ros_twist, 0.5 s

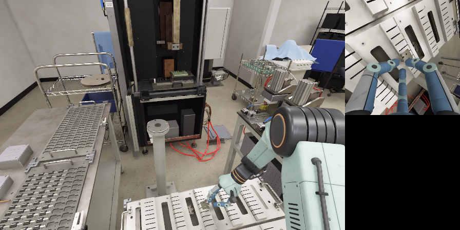R 426 -60 845, -1 56 -83, 87 42 27, 17, tips 0 -17 147, 14 8 147, -14 8 147. Base. Camera 60 193 1550, 82 -16 -54, -19 -98 0

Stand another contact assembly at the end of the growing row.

twist: {linear: {x: 0.001, y: 0.023, z: -0.027}, angular: {x: 0.00, y: -0.01, z: 0.03}}
gripper: {position: 0.017}
thumb: {thumb_x: 0.000, thumb_y: 0.000, thumb_z: 0.000}
index: {index_x: 0.000, index_y: 0.000, index_z: 0.000}
middle: {middle_x: 0.000, middle_y: 0.000, middle_z: 0.000}
cmd_vel: {linear: {x: 0.000, y: 0.000}, angular: {z: 0.000}}
